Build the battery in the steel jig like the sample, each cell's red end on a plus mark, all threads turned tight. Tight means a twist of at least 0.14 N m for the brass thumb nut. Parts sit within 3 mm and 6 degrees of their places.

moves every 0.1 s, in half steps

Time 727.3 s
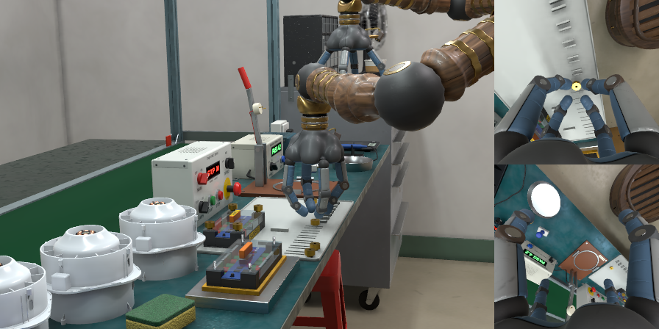C512 R573548744500600500468500405196t500390679i609500679m500609679r391500679e668489785 L534605616500600500598500522033t500526679i526500679m500474679r475500679e562535515

L500520500
L503522499
L503518499
L501512498
L501506498
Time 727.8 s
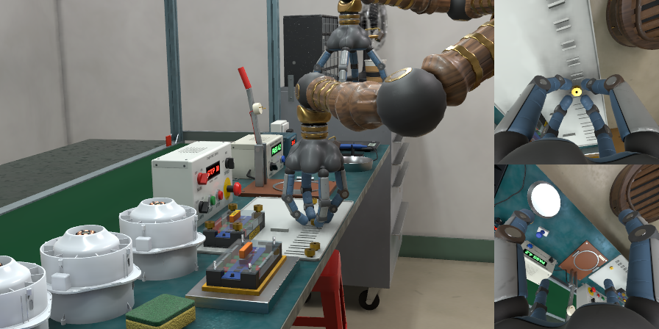C512 R573548744500600500468500405196t500390679i609500679m500609679r391500679e668489785 L534611616500600500598500522033t500526679i526500679m500474679r475500679e563537516

hold
hold
Lt500495500i495500500m500505500r505500500
L501500498t500489500i489500500m500511500r511500500
Lt500498499i497500499m500503499r504500499
Lt500497497i494500496m500508495r506500496
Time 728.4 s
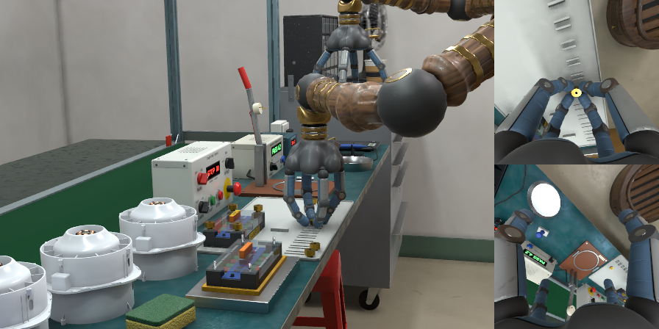C512 R573548744500600500468500405196t500390679i609500679m500609679r391500679e668489785 L534611616500600500598500522022t500519679i519500679m500478680r481500679e563538516

Lt500498497i495500495m500508494r505500495
Li493500496m500510495r506500496
Lt500497499i493500497m500511495r506501497
Lt500497498i492500496m500512494r507501496
Lt500497498m500513493r508501496
